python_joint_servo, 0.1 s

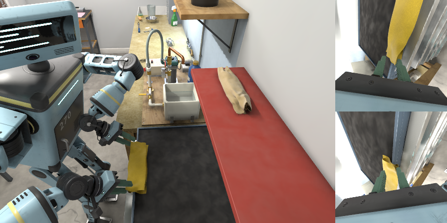R joints 86 85 -88 140 -132 41 -51, 404 -264 42, 61 38 -70, -59 -37 -71, 30. L joints 115 -9 -112 119 54 -103 49, 368 -44 44, 76 12 -64, -64 -10 -76, 30. Torso joints 484. Base. Camera 590 -599 746, -6 74 -67, 100 9 0
right.servo_j([1.501, 1.478, -1.534, 2.452, -2.302, 0.715, -0.882])
right.gripper.move(0.030)
left.servo_j([2.003, -0.155, -1.946, 2.075, 0.936, -1.803, 0.855])
left.gripper.move(0.030)
torso.move(0.484)
base.move(0.000, 0.000, 0.000)

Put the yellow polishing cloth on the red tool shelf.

right.servo_j([1.490, 1.486, -1.539, 2.464, -2.324, 0.713, -0.880])
left.servo_j([1.998, -0.175, -1.964, 2.092, 0.916, -1.827, 0.886])
